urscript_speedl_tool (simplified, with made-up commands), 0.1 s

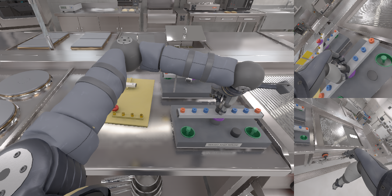R 516 150 3, 0 100 0, 66 0 75, 96, tips 15 -12 123, 21 106 124, 4 106 125, -13 107 122, -28 104 102. L 283 377 399, 0 100 0, -28 0 -96, 27, tips 14 -25 124, 24 -67 126, 6 -66 126, -10 -43 56, -22 -42 51. Base. Head 41 39. Camera 500, 0 64 77, 100 0 0

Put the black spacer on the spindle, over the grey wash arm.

right: speedl(in_tool([0.000, 0.000, 0.000, 0.00, 0.00, 0.00]), a=5)
right: rq_move(0)
right: set_thumb([0.000, 0.000, 0.000])
right: set_index([0.000, 0.000, 0.000])
right: set_middle([0.000, 0.000, 0.000])
right: set_ring([0.000, 0.000, 0.000])
right: set_little([0.000, 0.000, 0.000])
left: speedl(in_tool([-0.001, -0.003, -0.030, 0.00, 0.00, 0.00]), a=5)
left: rq_move(173)
left: set_thumb([-0.002, 0.015, 0.002])
left: set_index([0.001, -0.015, 0.002])
left: set_middle([0.000, -0.015, 0.003])
left: set_ring([0.000, 0.000, 0.000])
left: set_little([0.000, 0.000, 0.000])
set_base([0.000, 0.000, 0.00])
set_head([0.00, 0.00])
